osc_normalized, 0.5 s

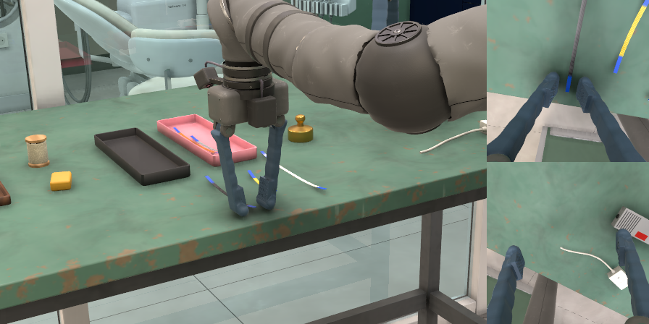R 543 -188 144, 0 0 -100, 9 -100 0, 124. L 632 146 17, 0 0 -100, -59 -81 0, 25. Camera 205 1074 429, 40 -85 -33, -91 -42 -4

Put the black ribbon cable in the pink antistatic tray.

[0.000, 0.000, 0.000, 0.000, 0.000, 0.000, -1.00, 0.000, 0.005, -0.007, 0.000, 0.000, 0.000, 0.91]
